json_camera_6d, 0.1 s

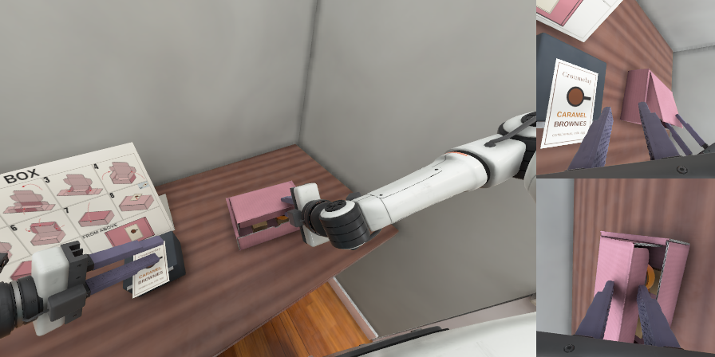R 59 84 537, -24 4 97, 25 97 2, 35. L -260 164 405, 49 -5 87, 34 -91 -25, 39. Base. Head -13 43. Camera 541, 0 -73 -68
{"right": {"position": [0.059, 0.084, 0.537], "rotation": [0.939, -0.243, 0.244, 0.246, 0.969, 0.017], "gripper": 0.035}, "left": {"position": [-0.260, 0.164, 0.405], "rotation": [-0.800, -0.419, 0.430, 0.341, -0.906, -0.250], "gripper": 0.039}, "base": [0.000, 0.000, 0.000], "head": [-0.226, 0.751]}

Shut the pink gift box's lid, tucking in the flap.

{"right": {"position": [0.060, 0.087, 0.536], "rotation": [0.936, -0.253, 0.246, 0.279, 0.957, -0.076], "gripper": 0.045}, "left": {"position": [-0.263, 0.175, 0.397], "rotation": [-0.809, -0.367, 0.459, 0.267, -0.925, -0.271], "gripper": 0.039}, "base": [0.000, 0.000, 0.001], "head": [-0.225, 0.751]}
